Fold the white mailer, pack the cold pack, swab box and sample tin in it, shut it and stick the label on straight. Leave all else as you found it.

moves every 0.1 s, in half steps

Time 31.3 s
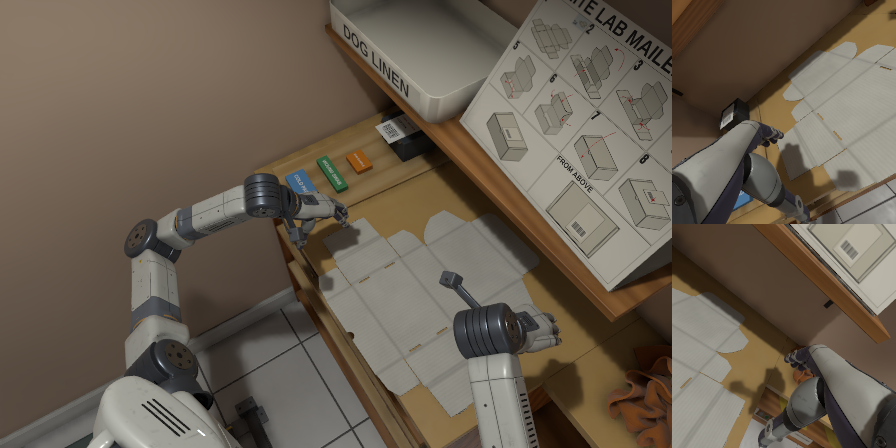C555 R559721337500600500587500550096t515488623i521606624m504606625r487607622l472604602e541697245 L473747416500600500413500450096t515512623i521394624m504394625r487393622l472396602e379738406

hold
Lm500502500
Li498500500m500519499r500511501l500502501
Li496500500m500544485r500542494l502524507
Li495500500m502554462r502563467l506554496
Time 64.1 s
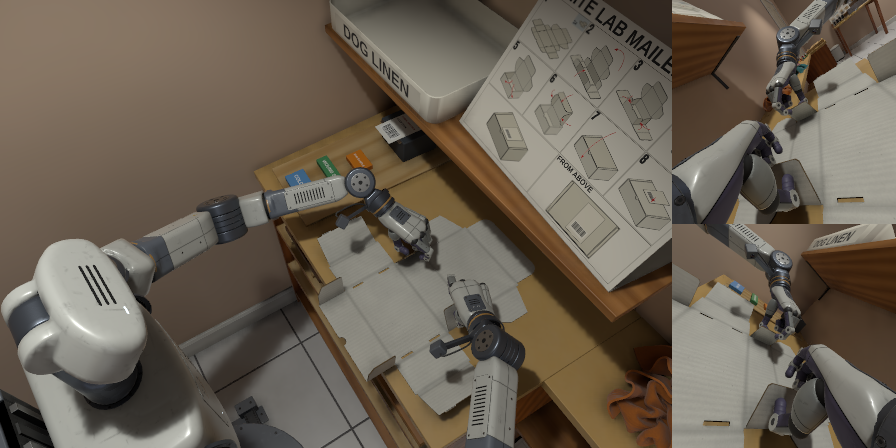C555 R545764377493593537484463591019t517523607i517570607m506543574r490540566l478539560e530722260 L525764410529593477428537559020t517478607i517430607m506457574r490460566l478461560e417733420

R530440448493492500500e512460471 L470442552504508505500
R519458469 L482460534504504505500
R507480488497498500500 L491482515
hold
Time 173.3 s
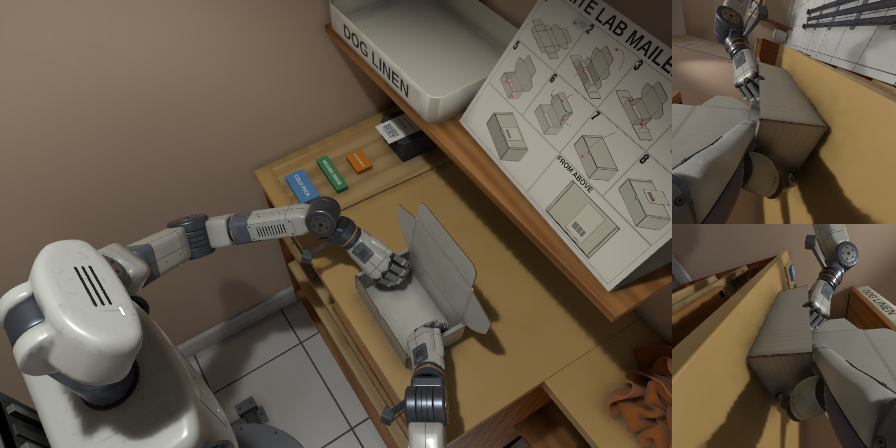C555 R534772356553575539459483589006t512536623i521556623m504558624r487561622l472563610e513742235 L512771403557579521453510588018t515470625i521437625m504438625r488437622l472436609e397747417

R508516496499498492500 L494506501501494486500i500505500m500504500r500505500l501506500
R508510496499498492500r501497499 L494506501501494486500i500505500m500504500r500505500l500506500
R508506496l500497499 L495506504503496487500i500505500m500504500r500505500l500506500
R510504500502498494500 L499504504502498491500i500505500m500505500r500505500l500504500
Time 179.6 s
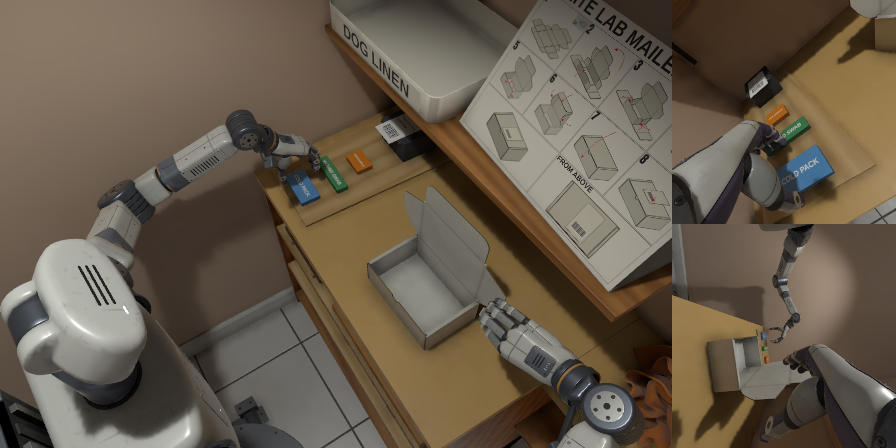C555 R561725343507567574412469537094t515492624i521601626m504601625r487602622l472601604e528720245 L456757471500600500411500455074t515498625i521409626m504409625r487408622l473408608e362729428

L497496498
hold
hold
hold
L502508501
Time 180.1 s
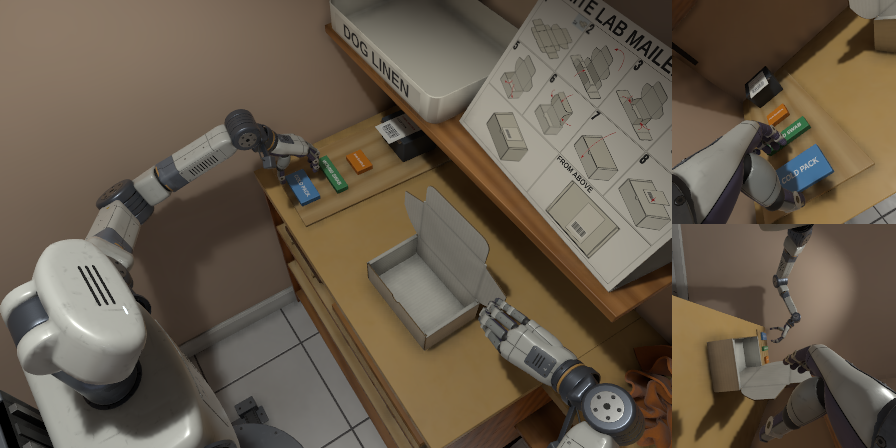C555 R561725343507567574412469537094t515492624i521601626m504601625r487602622l472601604e528720245 L455756471500600500411500455074t515498625i521409626m504409625r487408622l473408608e361729428

L502540504
L504574505500498500500
L502584504
L503562502
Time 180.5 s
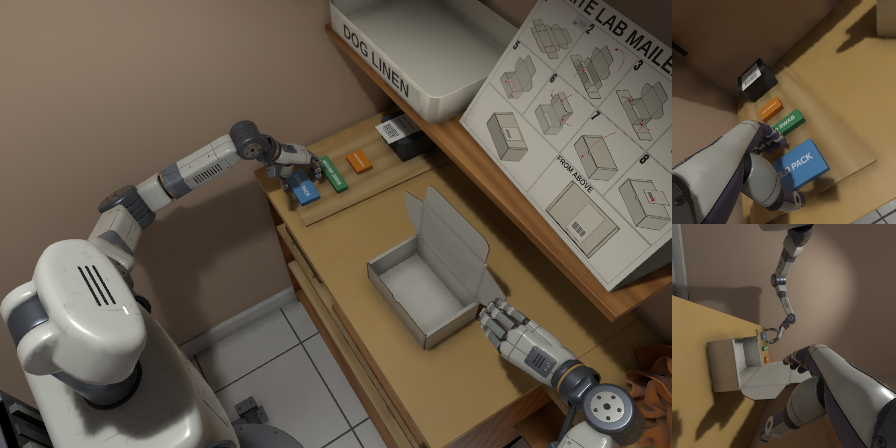C555 R561725343507567574412469537094t515492624i521601626m504601625r487602622l472601604e528720245 L456767471500600500411500454074t515498625i521409626m504409625r487408622l473408608e361733426

L502534501
hold
hold
hold
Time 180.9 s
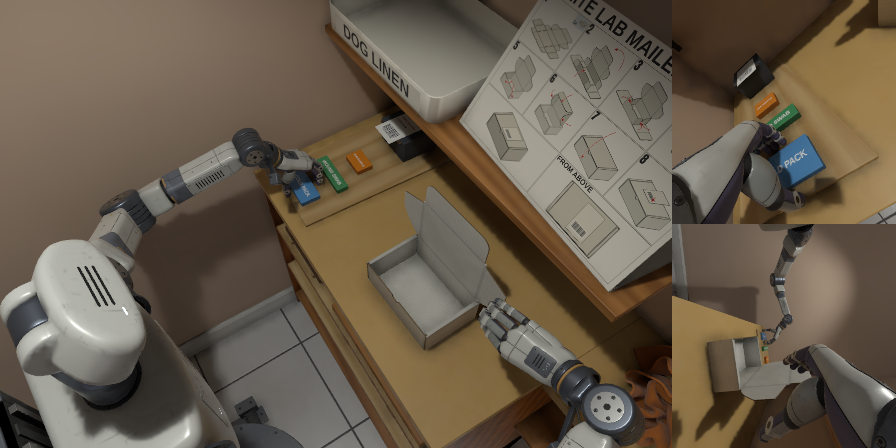C555 R561725343507567574412469537094t515492624i521601626m504601625r487602622l472601604e528720245 L456771472500600500411500454074t515498625i521409626m504409625r487408622l473408608e361734425

Lt500496500i500504500m500505501r500505500l500505501
R500500500
Li500504500m500505500r500505500l500504500
Lt500497500i500504500m500505500r500505500l499500499
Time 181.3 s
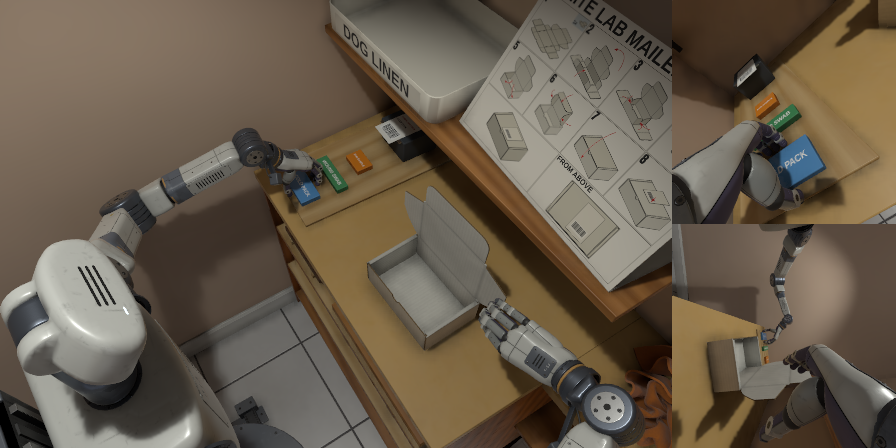C555 R561725343507567574412469537094t515492624i521601626m504601625r487602622l472601604e528720245 L456771472501600500411501454067t515494625i521414626m504412625r487413622l474417611e361734425

Lt500497500i500504500m500505500r500505500l499498499
Lt500496500i500504500m500505500r500505500l499497498
Lt500496500i500504500m500505500r500505500l499497498
Lt500496500i500505500m500505500r500505500l499497498
